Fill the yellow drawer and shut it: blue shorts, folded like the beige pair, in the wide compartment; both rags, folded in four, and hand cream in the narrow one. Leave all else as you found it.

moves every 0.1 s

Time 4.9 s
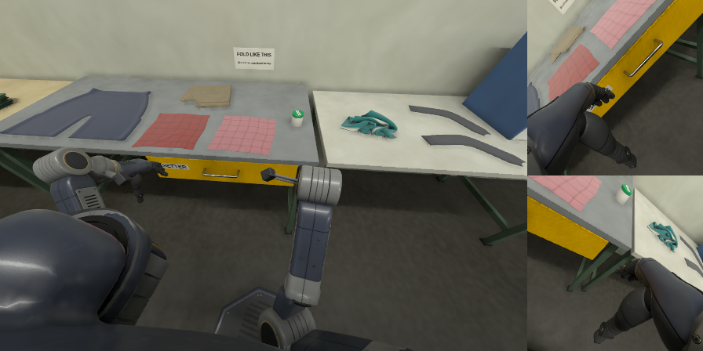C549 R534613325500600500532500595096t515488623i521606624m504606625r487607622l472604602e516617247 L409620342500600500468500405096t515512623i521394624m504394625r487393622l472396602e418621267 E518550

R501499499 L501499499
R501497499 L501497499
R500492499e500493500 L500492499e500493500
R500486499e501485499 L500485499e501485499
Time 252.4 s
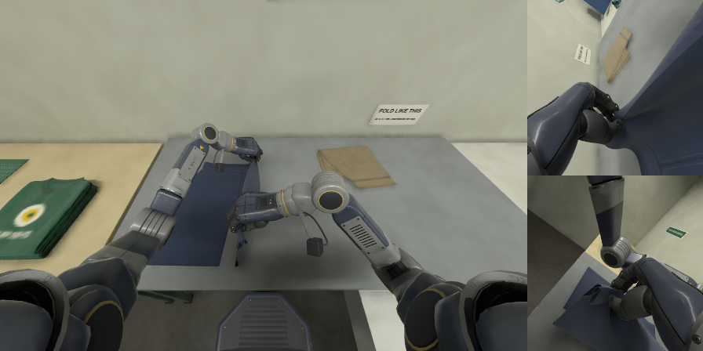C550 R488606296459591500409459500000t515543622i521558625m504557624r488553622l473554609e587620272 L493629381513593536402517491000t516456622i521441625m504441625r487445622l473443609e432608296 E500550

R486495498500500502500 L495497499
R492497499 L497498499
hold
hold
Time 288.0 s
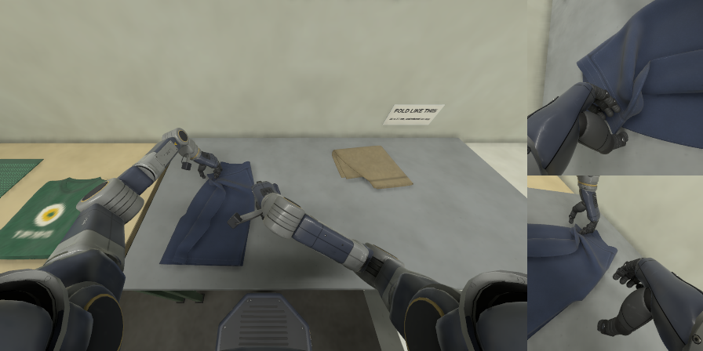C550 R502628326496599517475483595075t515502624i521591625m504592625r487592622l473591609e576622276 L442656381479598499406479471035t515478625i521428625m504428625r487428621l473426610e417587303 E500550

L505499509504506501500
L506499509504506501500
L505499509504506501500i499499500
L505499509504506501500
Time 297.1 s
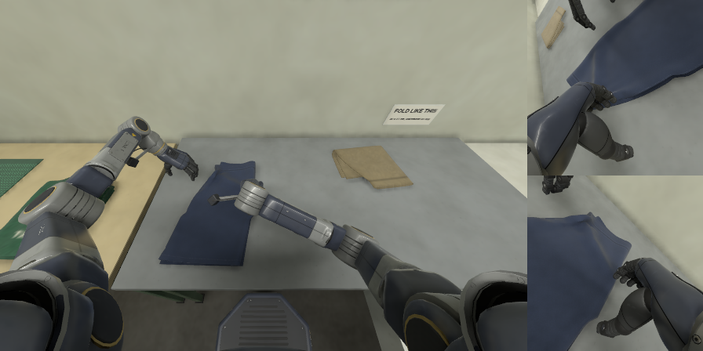C550 R490640338500600504490496599080t515499624i521593625m504594625r487594622l473594608e564618287 L419640369483598509402482508080t515500624i521405625m504406625r487404622l472404606e402580295 E500550

hold
L502499500
L505500502502501498500
L509500505505501496500
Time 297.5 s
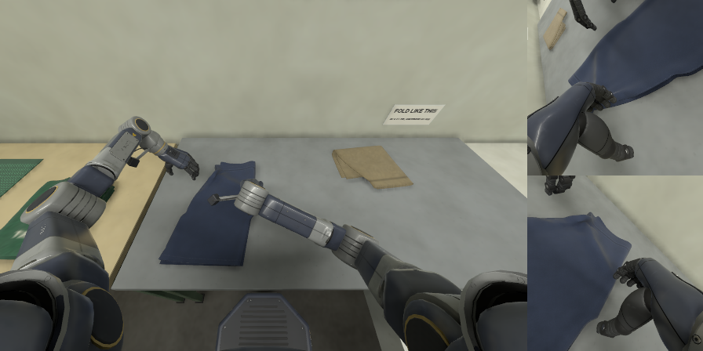C550 R490640338500600504490496599080t515499624i521593625m504594625r487594622l473594608e564617287 L420641370485598511402484509080t515501624i521405625m504406625r487405622l472404606e403581295 E500550

L512501508508500495500
L515500512511500493500
L518498515514499491500e498508494
L520496518516498490500e497508492
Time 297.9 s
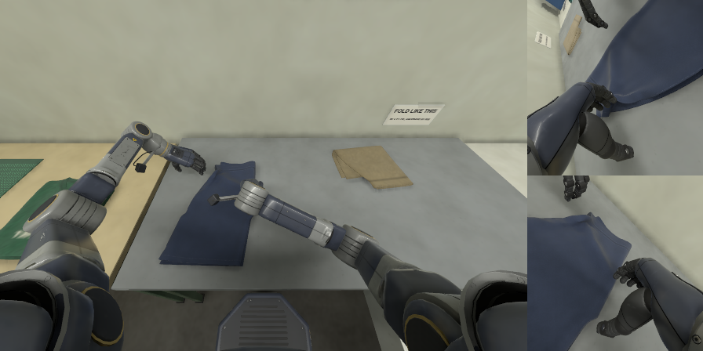C550 R490641338500600504490496599080t515499624i521593625m504594625r487594622l473594608e564618287 L426641376495597525400493507080t515501624i521405625m504406625r487405622l472404606e402584292 E500550

L522493520519498489500e497511491
L524489522521496487500e497514489
L522483524522493486500e497514488
L519477524523491486500e498515487
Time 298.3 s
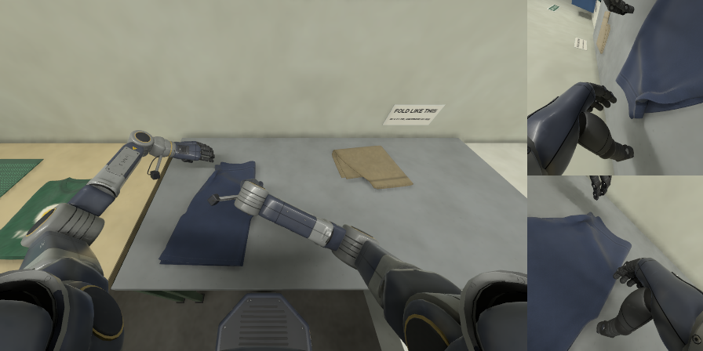C550 R490641338500600504490496599080t515499624i521593625m504594625r487594622l473594608e564618287 L436636387509585552401511500080t515501624i521405625m504406625r487405622l472404606e400589287 E500550

L514472523523489485500e499517485
L508468522523486484500e499518484
L501466520522482484500e500518483
L492465516520479484500e501519481
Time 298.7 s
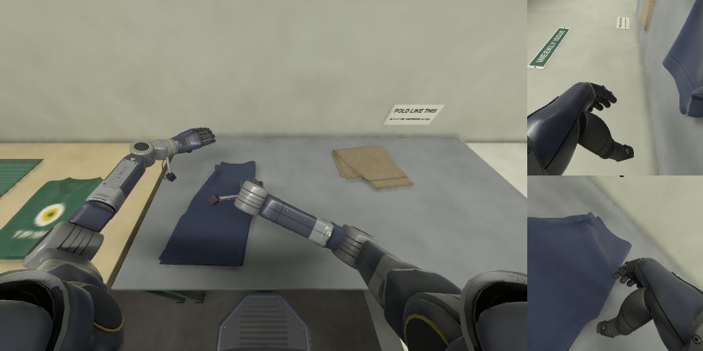C550 R490640338500600504490496599080t515499624i521593625m504594625r487594622l473594608e564618287 L439620399510557582409539485080t515501624i521405625m504406625r487405622l472404606e399596280 E500550

L483466511517476484500e502520480
L475470506514473485500e503520480
L469477500510472485500e505520480
L464486493505472485500e507520480
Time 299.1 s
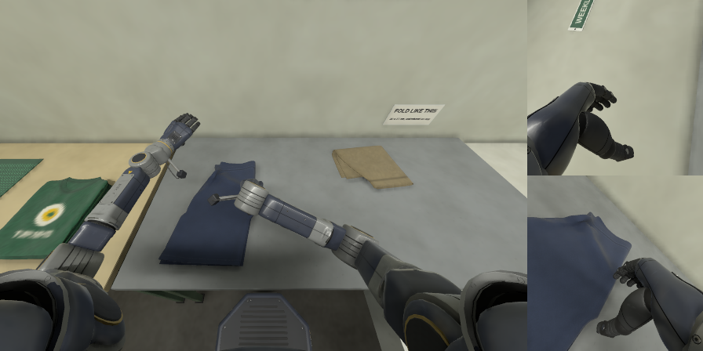C550 R490640338500600504490496599080t515499624i521593625m504594625r487594622l473594608e564617287 L426608402487542590432562461080t515501624i521405625m504406625r487405622l472404606e399604271 E500550

L462495487500472485500
L463504481496473485500e510519480
L468513475491475485500e512519481
L475521469487477485500e513518482
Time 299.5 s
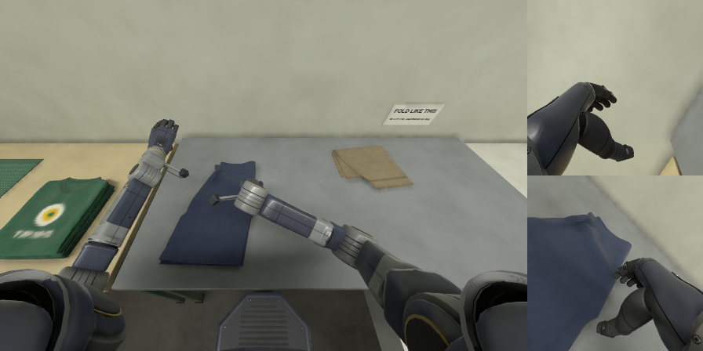C550 R490640338500600504490496599080t515499624i521593625m504594625r487594622l473594608e564617287 L410612393465556575468568434080t515501624i521405625m504406625r487405622l472404606e403612262 E500550

L483527465484481485500e512516483
L492530463482485485500e512514484
L501531461480489486500e512512486
L509529459480493487500e512511487
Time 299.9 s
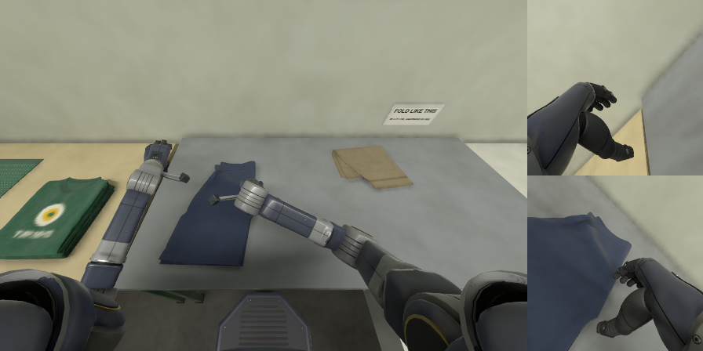C550 R490640338500600504490496599080t515499624i521593625m504594625r487594622l473594608e564617287 L407625378466578552495554416080t515501624i521405625m504406625r487405622l472404606e408619254 E500550

L516526459480497487500e512510488
L521523460480500488500e511508490
L525519461482502489500e510507492
L526515463484504490500e509506493
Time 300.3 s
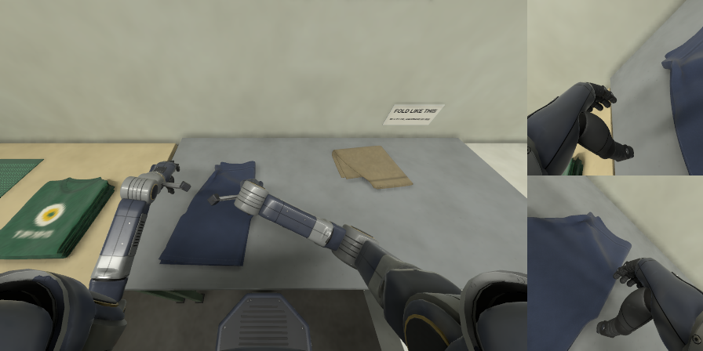C550 R490641338500600504490496599080t515499624i521593625m504594625r487594622l473594608e564617287 L416636359481594527503528404080t515501624i521405625m504406625r487405622l472404606e414623249 E500550

L526510466485505490500e508505494
L524507469487506492500e507503496
L521504473489506493500e505503497
L518502477491506494500e504503498
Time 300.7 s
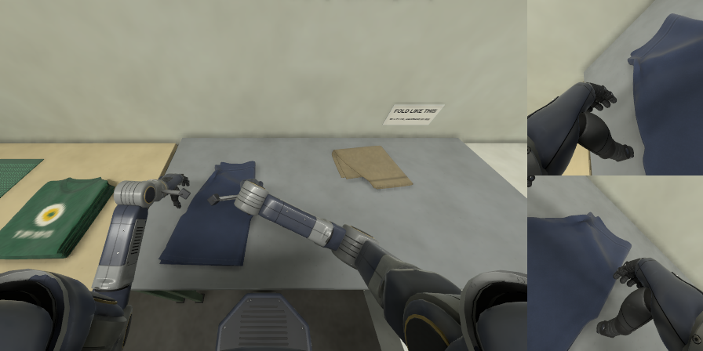C550 R490641338500600504490496599080t515499624i521593625m504594625r487594622l473594608e564617287 L427640344496600508496507400080t515501624i521405625m504406625r487405622l472404606e418625246 E500550

L515501482494505496500
L511500487496503497500
L507499492497502498500
L503500496
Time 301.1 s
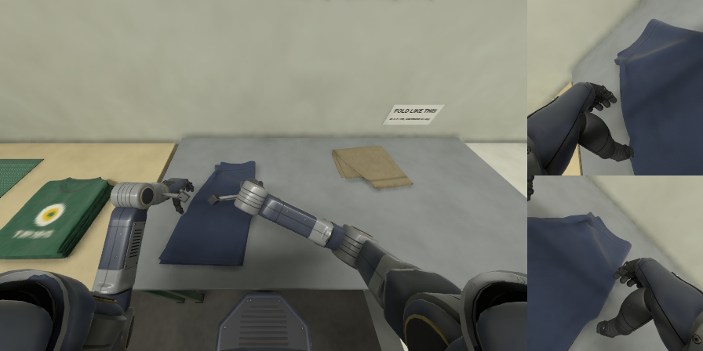C550 R490640338500600504490496599080t515499624i521593625m504594625r487594622l473594608e564617288 L431640339500600502491502400080t515501624i521405625m504406625r487405622l472404606e419626245 E500550

hold
hold
R499504499 L501503499
R497509499500501500500 L502508500
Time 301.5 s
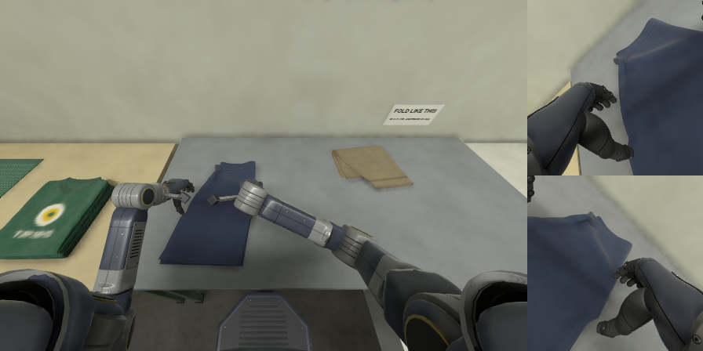C550 R490642338500600503490497599080t515499624i521593625m504594625r487594622l473594608e564618287 L432642339500600502491502400080t515501624i521405625m504406625r487405622l472404606e420626244 E500550

R495514499499501500500e497500501 L503514500
R494518500499501500500e497500500 L503518501500499500500
R495520500499502500500i500501500 L503519501
R496520499 L503520500500499500500
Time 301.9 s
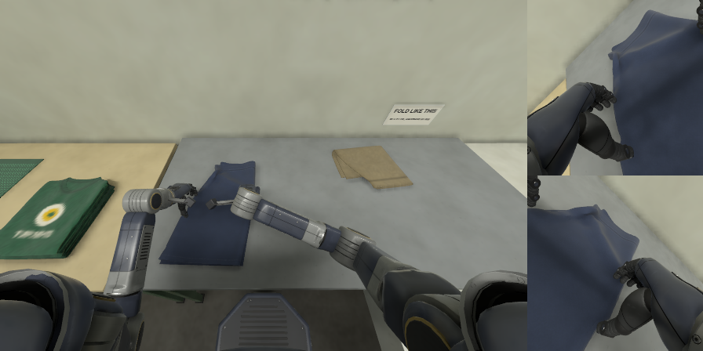C550 R487650338500600502493498600080t515499624i521594625m504594625r487594622l473594608e562618287 L433650340500600502492502400080t515501624i521405625m504406625r487405622l472404606e425629242 E500550

R498518499500501500500 L502518499
R500516499 L501516498
R501513499 L501513499
R501509499 L501509499
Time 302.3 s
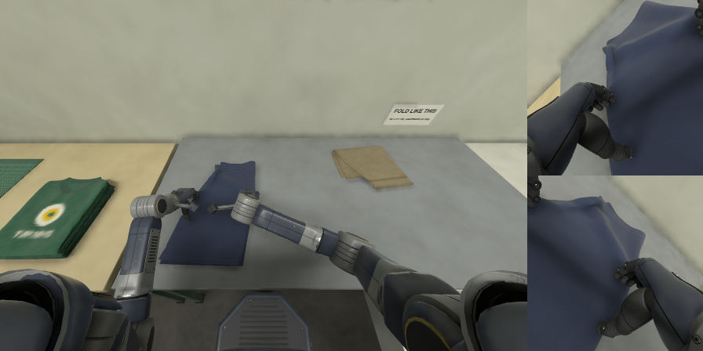C550 R487656338500600502493498600080t515499624i521594625m504594625r487594622l473594608e562620284 L433656340501600502493502400080t515501624i521405625m504406625r487405622l472404606e431630240 E500550

R501505499 L501504499
hold
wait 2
L500500499
R501502499 L500501499
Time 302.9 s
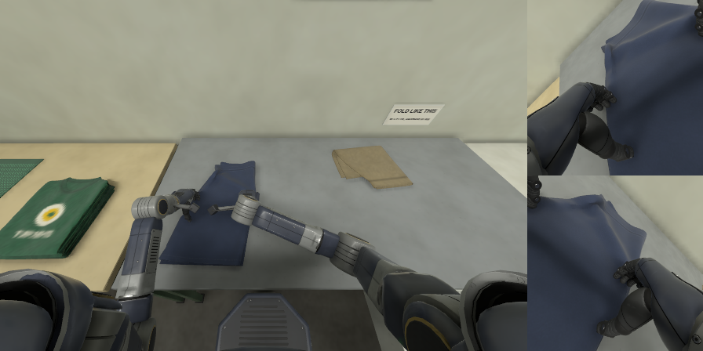C550 R487658338500600502493498600080t515499624i521594625m504594625r487594622l473594608e562620284 L433657340500600502492502400080t515501624i521405625m504406625r487405622l472404606e432631240 E500550

R501503499 L500502499
L501502499
R500503499 L501502499
Rt500500501i499500500m501501501 L501502499
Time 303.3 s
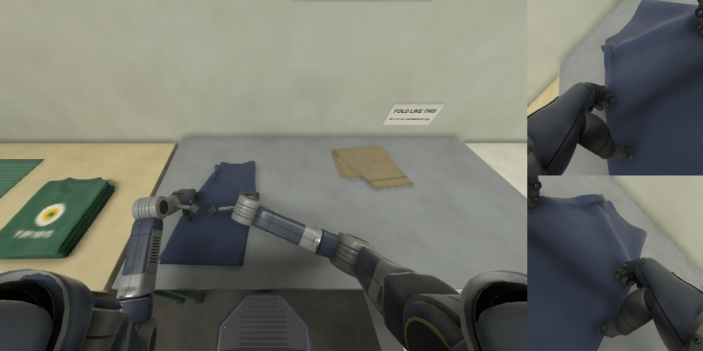C550 R487658339500600502493498600080t515499624i521594625m504594625r487594622l473594608e562621284 L433658340500600502493502400080t515501624i521405625m504406625r487405622l472404606e432631240 E500550

R501504499r501501500 L500503499
R501504499
Rt501501500
Rt500501500i500498500m500499500r500494500l500497501
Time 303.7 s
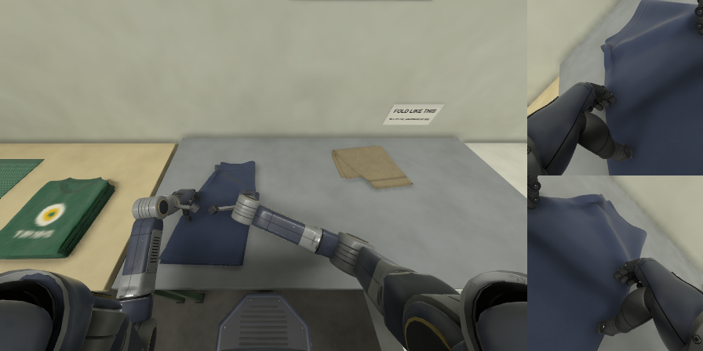C549 R487658339500600502493498600080t515499625i521594625m504594626r488595622l473594608e562620284 L433658340500600502493502400080t515501624i521405625m504406625r487405622l472404606e432631240 E500550

Rt500506501i500496501m500498500 Li500501501
Rt500512501i500493501m500496500
Rt500510501i500495501m500497500
Ri500497500 Lm500500501
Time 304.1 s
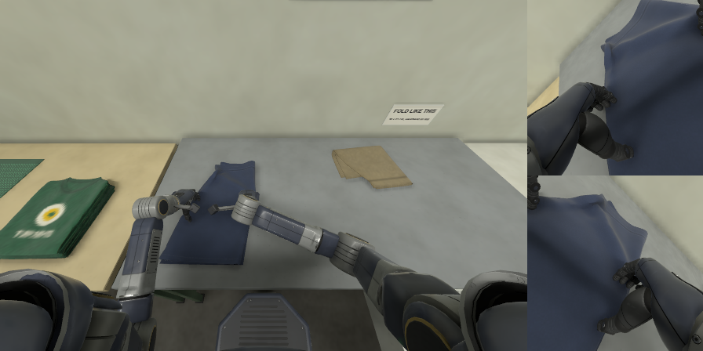C549 R487658339500600502493498600073t515502625i521590626m504592625r488589622l473588610e562620284 L433658340500600502493502400080t515501624i521406626m504406626r487405622l472404606e432631240 E500550

Rt501506500r500498500l499502499
Rt501503500i500500499m500499500
Rt500502500l499501500
Rr500498500 Lt500499500m500501500r500502500l500503501
Rt500506500i500498500m500498500r500497500l499501499 Lt500497500r500505500l500504502
L501504499t501486501i500505501m500503500
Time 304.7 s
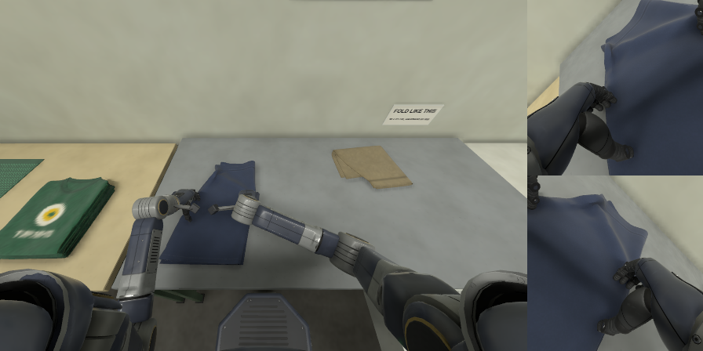C549 R487658339500600502493498600074t515502625i521590625m504591625r488588622l472588610e562620284 L433658340500600502493502400080t515501624i521406626m504406626r487407622l472406607e432631240 E500550

Rt501505500 Lt501475500i499512501m500507500r500504500l500502501
Ri500498500m500497500r499498500l500499500 Lt502470499i499514501m500508500l500502501
Rt501510500i500495500m500496500r499497500 L500504500t502472497i500513499m500508499r500503500l500503501
Rt501514500i500494500m500495500l500498500 Lt502480496i500512498m500509499r500507500l500507501
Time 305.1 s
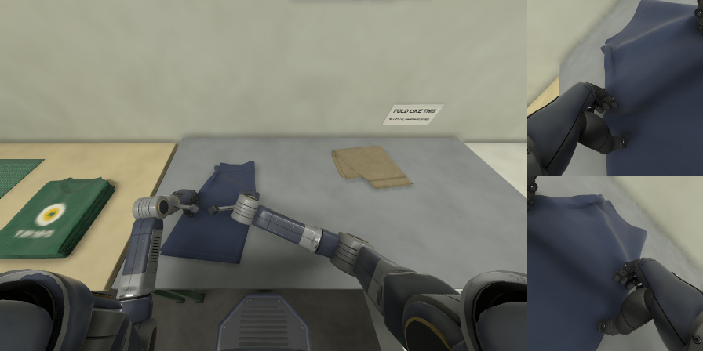C549 R487658339500600502493498600070t515503624i521587625m504589625r487585622l472587609e562620285 L433658340500600502493502400047t516477624i520417627m504413625r487411622l472409609e432631240 E500550

Rt501523499i500489500m500492500r500497500l500498500 Lt501491497i500511498m500510499r500512500l500512500
Rt501524498i500488500m500491500r500496500l500497500 L500503499t500498500i500509499m500510500r500513500l500513500
Rt501522497i500488499m500490499r500494500l500495500 Lt499504501i500505499m500505500r500508500l500506500
Rt501512498i500491499m500490499r500491500l500491500 Lt499512502i500497500m500498500r500498500l500497500
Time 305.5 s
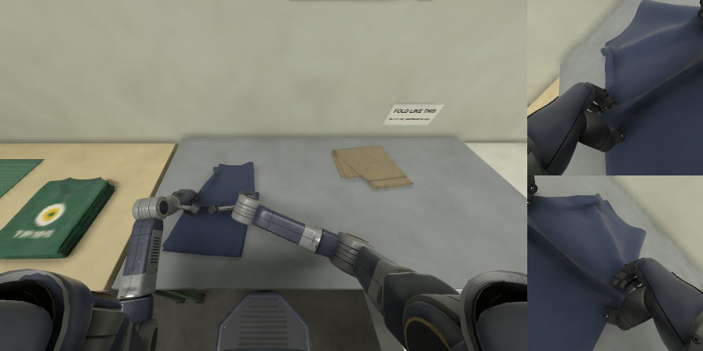C549 R487658339500600502493498600039t516525623i521576625m504581625r487580622l472583609e562620284 L433658340500600502493502400029t516469622i521426625m504424625r487425622l472423609e432631240 E500550

Rt500503500m500491500r500490500l500490500 Lt499520502i500491500m500493500r500492500l500491500
R501504498t500497501r500491500l500491500 Lt499520502i500491501m500493501r500491500
Rm500496500r500493500l500494500 Lt499519501i500492501m500494501
Rt499496501m500497500r500495500l500496500 Lt499516501i500494501m500496501l500498500
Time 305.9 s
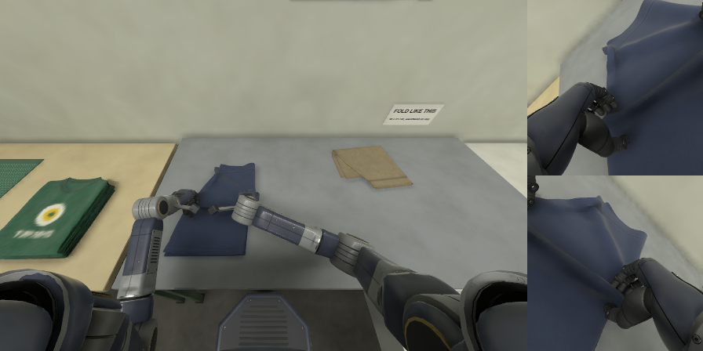C549 R487658339500600503493497600030t516528623i521571625m504573625r487571622l472572609e562621284 L433658340500600502493502400051t515483624i521418625m504417625r487416622l472414609e432631240 E500550

Rt499496501 Lt500513500l500499500
Rt499495501l500498500 Lt500505500i501498499m500500501r500502500l500501500
Rt499494501i500501501m500500501r500501500l500501500 Lt501497500i500502499m500503500l500503500
Rt499490501i500506501m500505500r500507500l500508501 L500504499t500495500i500503500
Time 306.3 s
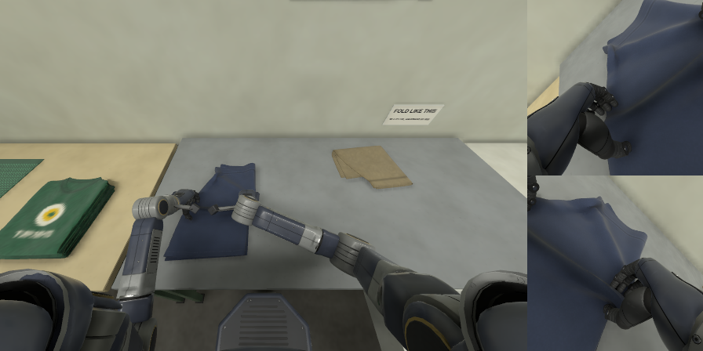C549 R487658339500600503493497600030t516526623i521571625m504572625r487568622l472569609e562621284 L433658340500600502493502400063t515493624i521415625m504415626r487417622l472415609e432631240 E500550

Rt499487501i500510501m500508500r500511500l501513500 Lt501493500r500504500l500504500
Rt500487501i500510500m500509500r500512500 Lt501482499i500508500m500505499
Rt500488501i500509500m500507500r500510499l500507499 Lt502472497i500513499m500507499r500504500l500503500
Rt500489501i500506500m500505501r500508499 Lt502474496i500513498m500508499r500504500l500503500
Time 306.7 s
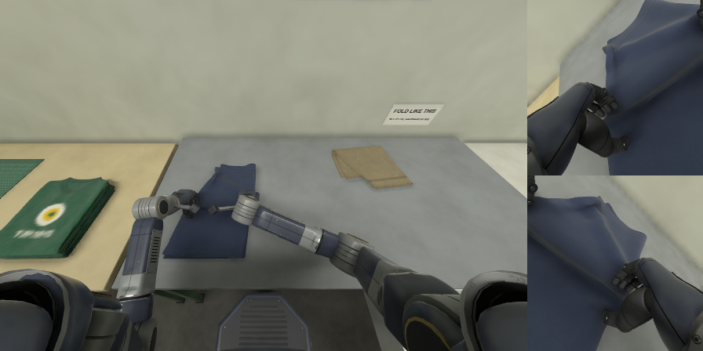C549 R487658339500600502493498600049t515517624i521580625m504581625r487581622l473582609e562621284 L433658340500600502493502400044t515480624i521422625m504420625r487421622l473419609e432631240 E500550

Rt500490501i501504500r500502500l500502500 Lt501486498i500510499m500508500r500507500l500507500
Rt500495500i501501500m500501500r500498500l500499500 Lt500497500m500507500r500509500l500508500
Rt500504500i500498500m500499500r500493500l500496500 Lt499503501i500503500m500503500r500505500l500505500
Rt501512499i500494500m500497500 Lt499510502i500497501m500498501r500498500l500498500
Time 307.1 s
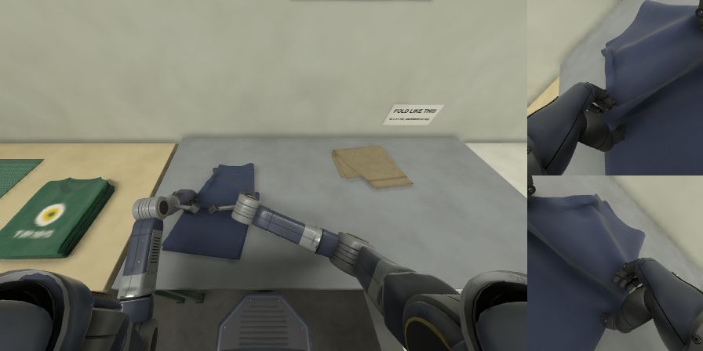C549 R487658339500600502493498600055t515513624i521583625m504583625r487581621l472582609e562620284 L433658340500600502493502400024t516468622i521429625m504428624r487429622l473427609e432631240 E500550

Rt501520497i499490499m500495499 Lt499516502i500493501m500494501r500492500l500492500
Rt502522496i500490499m500495499 Lt499516502i500492501m500493501r500492500l500492500
R501504500t501515497i500492499m500495499r500497500l500497500 Lt499515501i500492500
Rt500504500i500495500m500496500r500495500l500495500 Lt500513501i500494500m500495500
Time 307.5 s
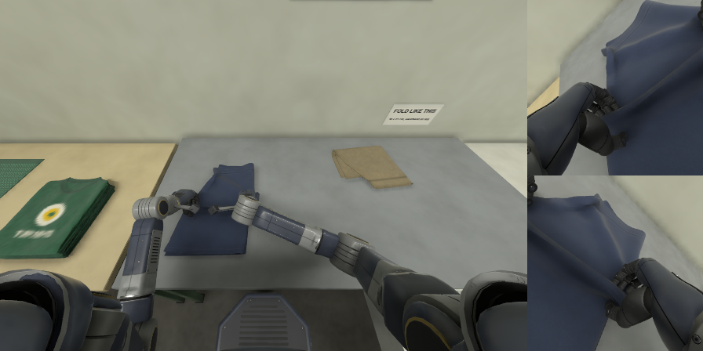C549 R487658339500600502493498600028t516533621i521575625m504577624r487577621l472579609e562621284 L433658340500600502493502400043t515480624i521423625m504422625r487421622l473419609e432631240 E500550

Rt499497502i500497500m500497501r500495500l500494500 Lt500512501i500495500
R500504498t499495502r500495500 Lt500510500
Rt499495502l500497500 Lt500509500
R501505497i500499500m500499500r500497500l500498500 Lt500504500i500499500r500502500l500501500
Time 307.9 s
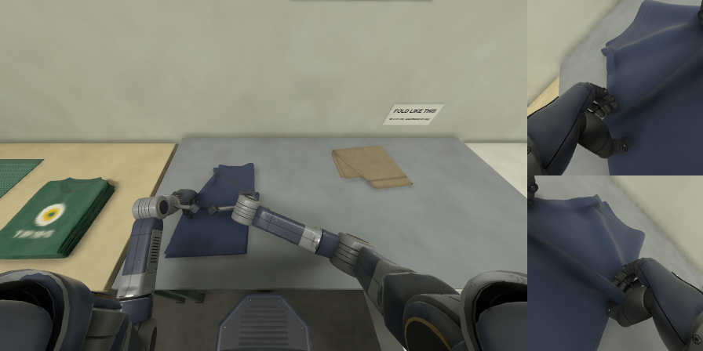C549 R487658339500600503493497600027t516532623i521573625m504575625r487571621l472573609e562621284 L433658340500600502493502400054t515488624i521419625m504419625r487421622l473418609e432631240 E500550

Rt500494501r500499500l500499500 Lt500497500i500501500r500504500l500504500
Rt499490501i500501500m500501500r500503500l500503500 L500504499t501484499i500507500m500503500
Rt499486502i500503501m500502501r500506500l501506500 L500505499t502474496i500513499m500506499
Rt499487502r500506500l501506500 Lt502470494i500515498m500508499l500501500
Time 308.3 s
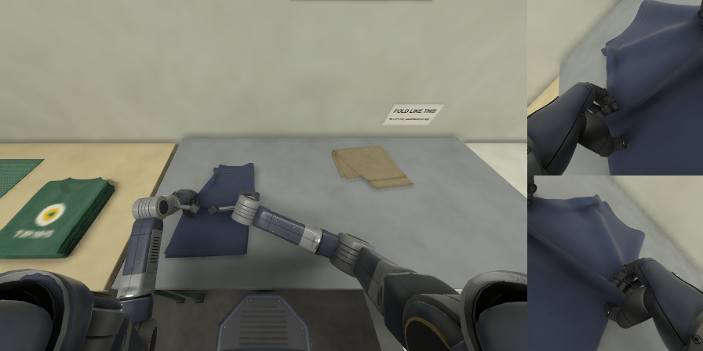C549 R487658339500600503493497600033t515528623i521575625m504576625r488573621l472575609e562621284 L433658340500600502493502400039t515477623i521424625m504422625r487424622l473422609e432631240 E500550

Rt500487502r500505500 Li500513498m500508499r500504500l500504500
Rt500487501i500502500r500502500 Lt500494499i500508499m500506500r500507500l500507500
R500505498t500487501m500501500 Lt499504503i500505500r500508500l500508500
Rt500488501i500502500 Lt499507503i500503500m500502501r500506500l500506500
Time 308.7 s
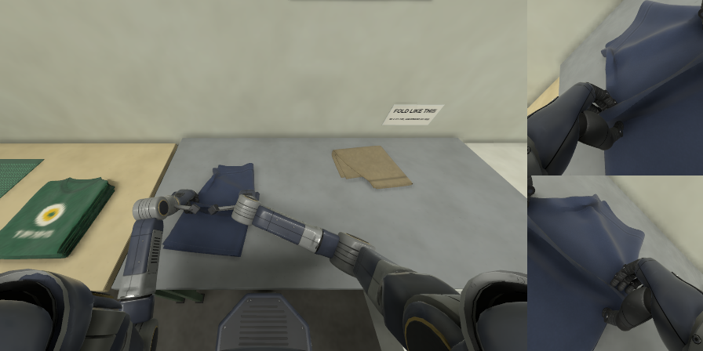C549 R487658339500600502493498600040t515521624i521576625m504576625r487577621l473578609e562620284 L433659340501600503493503400016t516461620i521431624m504429624r487429622l473427609e433631240 E500550

Rt500490501i500502500 L500505498t499507503i500502500r500504500l500504500
Rt500495501i500499500m500499501r500499500l500499500 Li500502500m500502501r500503500l500503500
R501505498t500504500i500497500m500499500r500494500l500494500 Lt500506501i500501500m500501500r500501500l500501500
Rt501515498i500492499m500497499 L500505498t499510502i500498501m500498501r500496500l500496500
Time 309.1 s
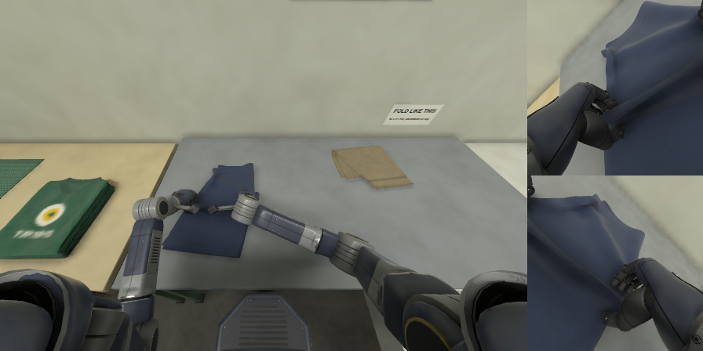C549 R486658339500600502493498600045t515517625i521576625m504576625r488577621l473578609e562620284 L433658341500600503493503400019t516465622i521432625m504431625r487435622l473433609e433631240 E500550

Rt502524495i500488498m500494498r500495500 Lt499514502i500495501m500496501r500492500l500491500
R501504498t502521495r500497500l500498500 Lt499513502i500495501m500496501r500492500
Rt501510498m500495500r500496500l500496500 Lt500513501i500494500m500496500
R500504499t499499501i499496500r500495500l500495500 L500505499t500513501m499496500
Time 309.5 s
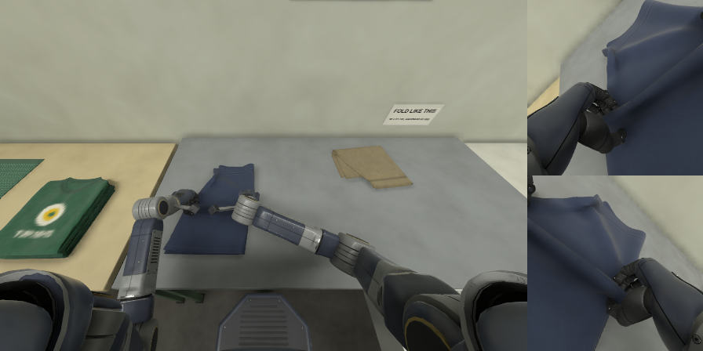C549 R487658339500600502493498600018t517536621i521568624m504570624r488570621l473571609e562621284 L433658340500600503493503400031t515474623i521429625m504428625r487426622l473424609e433631240 E500550

Rt499495502i499498500m500498501 Lt500513501i500495500
Rt499495502r500496500l500497500 Lt500512502i500496501m499497501
R501505498t499495502r500497500l500497500 Lm500498501
Ri500499500r500497500 Lt500506502i500498501m500499501r500502500
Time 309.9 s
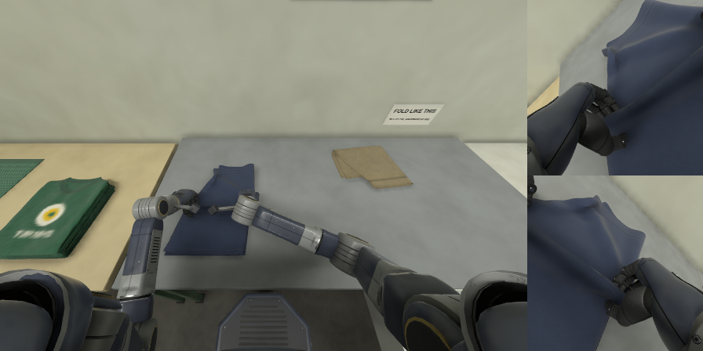C549 R486658339500600503493497600020t516533623i521567625m504569625r488565621l473567609e562621284 L433658340500600502493502400041t515481624i521425625m504425625r487426622l473424609e432631240 E500550

Rt499495501i500500501r500499500l499500500 L500505499t500496500i500503500m500501500r500505500l500504500
Rt499492502i500502501m500501501r500503500l500504500 L500505499t501483497i500509498m500505499
Rt499490502i500504501m500502501r500507500l500508500 Lt502473493i500515497m500508498r500504500l500505500
Rt499490501m500503500r500507500 Lm500507498
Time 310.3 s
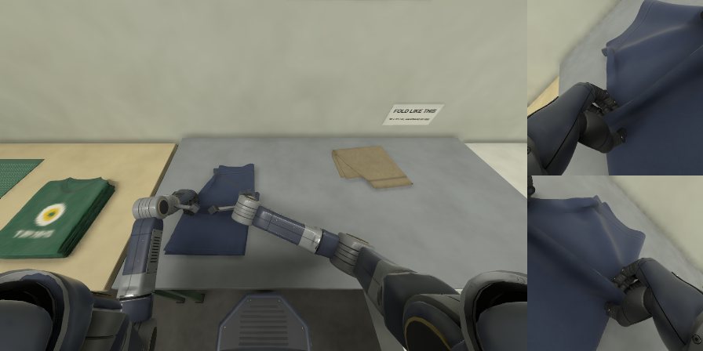C549 R487658339500600503493497600023t516531623i521568625m504569625r488567621l472570609e562621284 L433658340500600502493502400022t516467622i521432624m504429624r487431622l473428609e432631240 E500550

Rt499489501i500505500m500503500r500506500 Lt501489497m500505499r500504500l500504500
Rt499489501r500502500 Lt500501501i500504500m500503501r500505500l500505500
R501505498t500490501i500505500m500502501l500501500 Lt499505502i500502500m500502501
Rt500494502i500502501m500500501r500499500l500498500 L500504499t499505502r500503500l500503500
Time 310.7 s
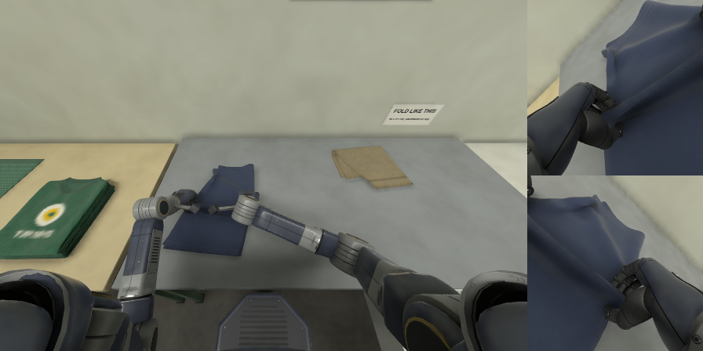C549 R487658339500600502493498600030t515526623i521571625m504571625r488572621l472573609e562621284 L433658340501600502493503400013t516462621i521435624m504433624r487435622l473433609e433631240 E500550

Rt500502500i500499500r500495500l500495500 L500505498t499505501i500501500r500501500l500501500
Rt501513498i500493499m500497499 Lt499507502i500498501m500499501r500497500l500498500
R501505498t502522494i500488497m500494498r500496500 L500504498t499510502i500497501m500498501r500495500l500495500
Rt502521493i500488497r500497500 Lt499507502i500499501m500500501r500497500l500497500
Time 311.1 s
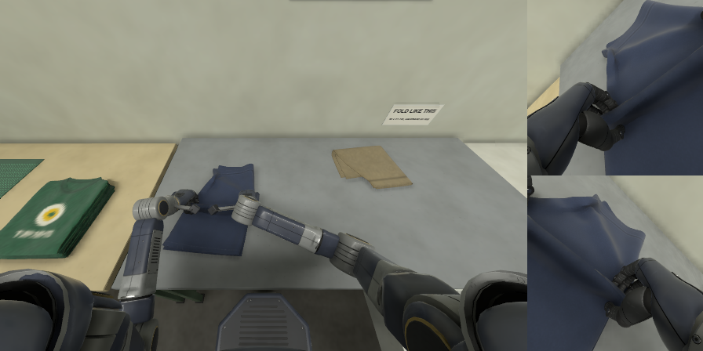C549 R487658339500600502493498600019t516534622i521567624m504569624r488567621l472569609e562621284 L433658340500600503493503400019t515467623i521434625m504433625r487434622l473432609e433631240 E500550

Rt502517494i500489497m500494499r500497500l500498500 Lt500506502
Rt501510497r500497500l500497500 Lt500503501i500499500m500499500r500505500l500505500
R501505498t500506499i499492499r500497500l500497500 Lt500497500i500501500m500501500
Rt499503500m500498500r500497500l500497500 Lt500496500i500502500r500504500
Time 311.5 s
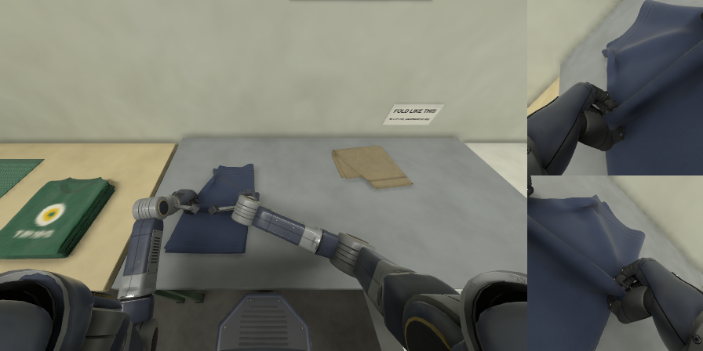C549 R487658339500600503493497600008t517542620i521565624m504565624r488565622l472566609e562621284 L433658340500600502493502400020t515468623i521434625m504433625r487436622l473434610e433631240 E500550

Rt499500501i500495500r500497500l500497500 L500504499
Rt499497501i500496499m500499500r500496500 Lt500499500r500501500l499501500
R501506498t499496502i500497500m500499501l500498500 Lr500502500l499502500
Rt499495502i500498500m500500501 Lt500501500i500501500m500501500
Rt499496502i500499500
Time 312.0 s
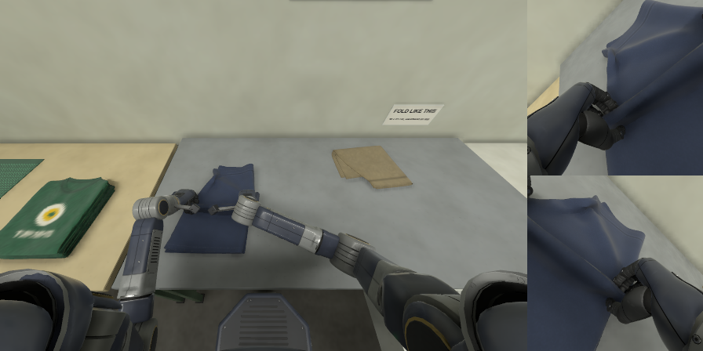C549 R487658339500600503493497600011t517538622i521564625m504564624r488562622l472563609e562621284 L433658340500600502493502400018t515467623i521435625m504434625r487438622l472437610e432631240 E500550

Ri500499500r500498500l501498500
Rt499496501 Lt500501501
Rt499498501i500498500m500499501 Lt500500501
Rt500506498i500494499m500497500r500498499 Lt501492498i500505499m500503500
Rt501516494i500489497m500495498 Lt502482494i499510497m500506498r500501499
Rt502522490i499485495m501493497r500498500l500499500 Lt503475489i499515495m500508497l500501500
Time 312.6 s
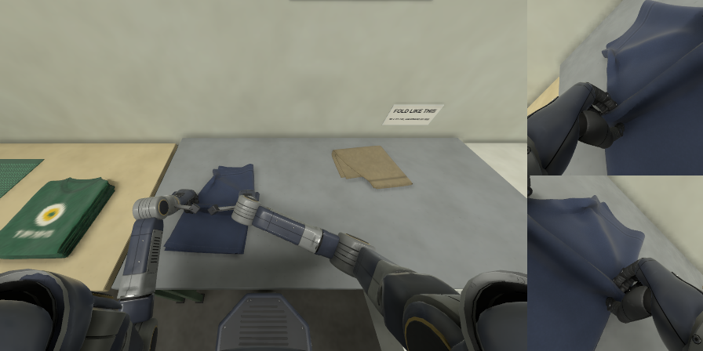C549 R487658339500600503493497600008t517540622i521563625m504562624r487559621l473561609e562621284 L433658340501600502493502400009t516461622i521437625m504437624r487440622l472437610e432631240 E500550

Lt502479491m500507498r500502500
Ri499486495
Rt501518492m500494498 Ll500501500
Ri500486495 Li500513496m501506498
Rr500499500 Lt501484493l500501500
Rt501518492r500498500l500499500 Lm501507498r500501500l500501500
Rm500494498 Li499514496m500507498
Ll500501500
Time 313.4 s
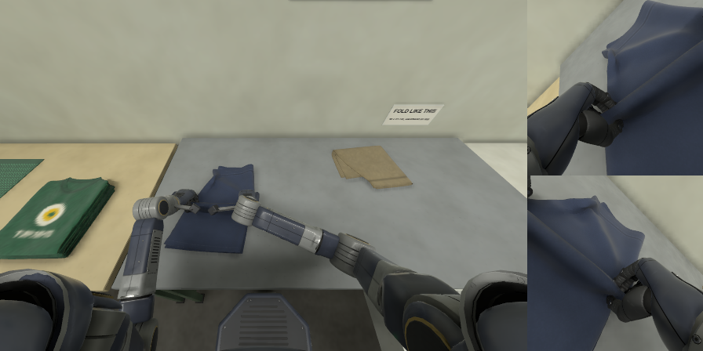C549 R486658339500600503493497600005t517542622i521562625m504561624r487558622l473559609e562621284 L433658341501600503492503400004t517457621i521438625m504438625r487442622l472440609e433631240 E500550

Rr500499499 Lt501483493
R501506498t501519492i499486496m500493498 Lr500501500l500501500
Li500514495m500508497
Rt501519491i499485495r500498500 Lt501482492i500515495r500502500l500501500
R501503498t501520491i500484495l500499500 L499501499
R501498497m501492498 L499496498i499515495
